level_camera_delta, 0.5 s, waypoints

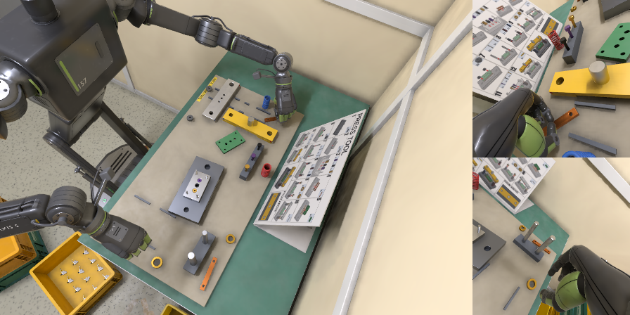R -207 795 165, 0 100 0, 93 0 -38, 14, tips 15 26 125, 15 67 125, 6 43 74, -10 41 66, -21 39 60. L 230 954 687, 0 100 0, -24 0 97, 0, tips 17 -38 106, 19 -52 108, 6 -43 74, -10 -40 66, -21 -39 59. Base. Camera 972, 6 88 46, 100 -7 0

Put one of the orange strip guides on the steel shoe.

R500500500500500500499t500499500i500499500m500500500l500500500 L500501499500500500513t499512500i498486500m500500501r500500500l500500500 B500500500
